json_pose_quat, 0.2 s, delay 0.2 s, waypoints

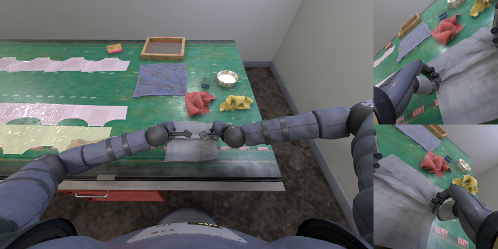R 484 -127 877, 2 9 -100, 100 0 2, 0, tips 15 43 122, 25 51 125, 5 54 124, -10 43 56, -22 42 51. L 482 71 877, 0 -7 -100, -100 0 0, 0, tips 16 -49 121, 24 -54 124, 5 -51 123, -10 -43 56, -22 -42 51. Base. Head 0 55. Camera 122 0 1500, 57 0 -82, 0 -100 0
{"right": {"position": [0.484, -0.127, 0.877], "rotation": [0.023, -0.707, -0.706, -0.038], "gripper": 0.000, "thumb": [0.015, 0.043, 0.122], "index": [0.025, 0.051, 0.125], "middle": [0.005, 0.054, 0.124], "ring": [-0.010, 0.043, 0.056], "little": [-0.022, 0.042, 0.051]}, "left": {"position": [0.482, 0.071, 0.877], "rotation": [0.024, 0.707, -0.706, 0.025], "gripper": 0.000, "thumb": [0.016, -0.049, 0.121], "index": [0.024, -0.054, 0.124], "middle": [0.005, -0.051, 0.123], "ring": [-0.010, -0.043, 0.056], "little": [-0.022, -0.042, 0.051]}, "base": [0.000, 0.000, 0.000], "head": [0.001, 0.960]}

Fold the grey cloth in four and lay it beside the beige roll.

{"right": {"position": [0.484, -0.127, 0.879], "rotation": [0.020, -0.704, -0.709, -0.040], "thumb": [0.018, 0.057, 0.116], "index": [0.022, 0.042, 0.121], "middle": [0.006, 0.047, 0.121], "ring": [-0.010, 0.044, 0.055], "little": [-0.021, 0.042, 0.051]}, "left": {"position": [0.482, 0.069, 0.879], "rotation": [0.027, 0.707, -0.706, 0.029], "thumb": [0.017, -0.058, 0.116], "index": [0.022, -0.048, 0.121], "middle": [0.005, -0.048, 0.120], "ring": [-0.010, -0.042, 0.056], "little": [-0.021, -0.042, 0.051]}, "head": [-0.004, 0.959]}
